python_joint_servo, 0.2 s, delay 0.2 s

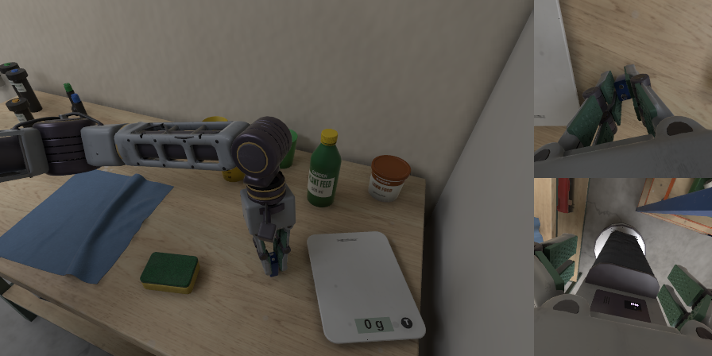R joints 134 16 -87 97 -46 98 -94, 346 68 400, 0 0 -100, 0 -100 0, 112. L joints 35 66 -20 80 75 -96 -51, 575 586 47, 12 -12 -99, -78 -63 -1, 17. Torso joints 316. Camera 703 268 541, -30 70 -65, 92 38 -1
right.servo_j([2.337, 0.285, -1.515, 1.700, -0.801, 1.717, -1.645])
right.gripper.move(0.112)
left.servo_j([0.610, 1.155, -0.349, 1.398, 1.301, -1.673, -0.890])
left.gripper.move(0.017)
torso.move(0.316)

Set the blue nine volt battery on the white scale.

left.servo_j([0.618, 1.155, -0.349, 1.397, 1.301, -1.682, -0.890])
left.gripper.move(0.010)
